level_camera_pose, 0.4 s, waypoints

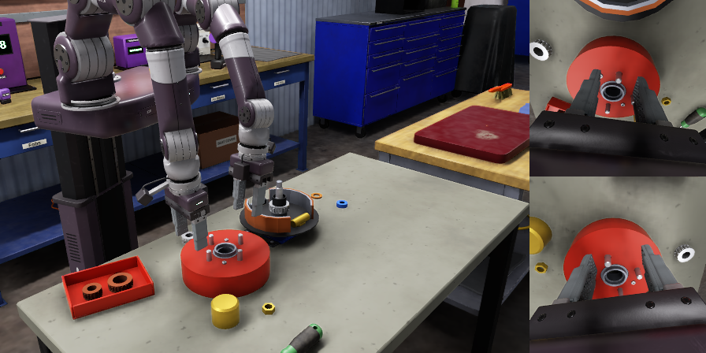R -164 547 943, 2 99 11, -67 -7 74, 63. L -44 532 1050, -10 99 -10, 78 1 -62, 46. Base. Camera 668, 0 40 92, 100 1 0
R459637486502599511433493574063 L489633513490599490578501438046 B500500500

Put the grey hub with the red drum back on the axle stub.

R467636486510599512428499569063 L485637506490599489573500431046
